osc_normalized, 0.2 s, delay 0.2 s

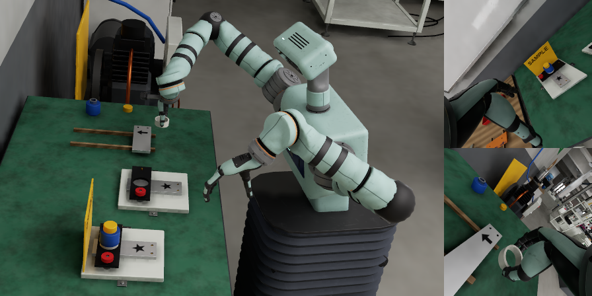R 458 -302 99, 0 -1 -100, -19 -98 1, 40, tips 13 13 104, 18 65 105, 3 64 105. L 437 399 291, 0 0 -100, -100 0 0, 81, tips 13 10 103, 18 -89 104, 3 -90 105. Base. Camera 844 1564 1121, -27 -82 -50, -96 23 13

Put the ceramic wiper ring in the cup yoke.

[0.105, 0.281, 0.000, 0.000, 0.002, 0.269, 0.39, 0.006, 0.013, -0.002, 0.000, 0.000, 0.000, 0.000, 0.000, 0.000, -0.001, 0.002, 0.000, 0.000, 0.000, 0.000, -1.00, 0.000, 0.000, 0.000, 0.000, 0.000, 0.000, 0.000, 0.000, 0.000, 0.000, 0.000, 0.000]
